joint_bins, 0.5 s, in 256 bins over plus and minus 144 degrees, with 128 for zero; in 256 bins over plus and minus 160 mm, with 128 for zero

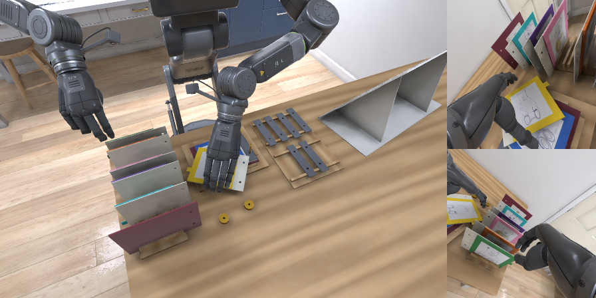R joints 67 82 -79 126 -136 50 -126, 433 -318 150, 14 2 -99, 98 11 14, 10, tips 15 34 125, 24 59 126, 7 59 125, -10 40 66, -21 39 60. L joints 66 11 -85 78 43 -55 47, 522 -80 32, -4 -6 -100, -87 49 0, 96, tips 14 28 114, 21 -122 114, 4 -122 115, -13 -123 111, -29 -119 91. Torso joints 324. Base. Camera 870 -165 556, -59 18 -79, 30 96 0

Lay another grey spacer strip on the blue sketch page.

128 128 128 128 128 128 128 27 128 128 128 128 128 128 128 128 128 128 128 128 128 128 128 127 126 128 124 128 130 127 255 128 128 128 128 128 128 128 128 128 128 128 128 128 128 128 128 128 128 128
